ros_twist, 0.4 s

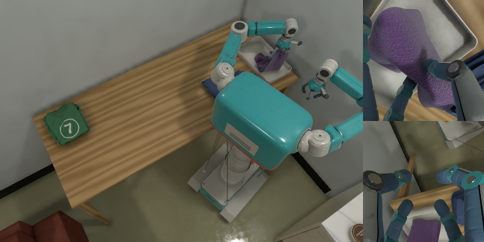R 342 -101 1054, 0 0 -100, -19 98 0, 42, tips 0 -28 124, 28 0 123, 0 28 123, -28 0 123. L 551 207 959, -1 0 -100, -26 -97 0, 14, tips 0 9 123, 75 0 122, 0 -18 125, -75 0 123. Base. Camera -748 -201 2351, 34 33 -88, 69 -72 0

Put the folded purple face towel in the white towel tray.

right_twist: {linear: {x: 0.000, y: 0.000, z: 0.000}, angular: {x: 0.00, y: 0.00, z: 0.00}}
right_gripper: {position: 0.042}
right_thumb: {thumb_x: 0.000, thumb_y: 0.000, thumb_z: 0.000}
right_index: {index_x: 0.000, index_y: 0.000, index_z: 0.000}
right_middle: {middle_x: 0.000, middle_y: 0.000, middle_z: 0.000}
right_ring: {ring_x: 0.000, ring_y: 0.000, ring_z: 0.000}
left_twist: {linear: {x: -0.002, y: -0.007, z: -0.007}, angular: {x: 0.00, y: 0.00, z: 0.00}}
left_gripper: {position: 0.012}
left_thumb: {thumb_x: 0.000, thumb_y: 0.000, thumb_z: 0.000}
left_index: {index_x: 0.000, index_y: 0.000, index_z: 0.000}
left_middle: {middle_x: 0.000, middle_y: 0.000, middle_z: 0.000}
left_ring: {ring_x: 0.000, ring_y: 0.000, ring_z: 0.000}
cmd_vel: {linear: {x: 0.000, y: 0.000}, angular: {z: 0.000}}
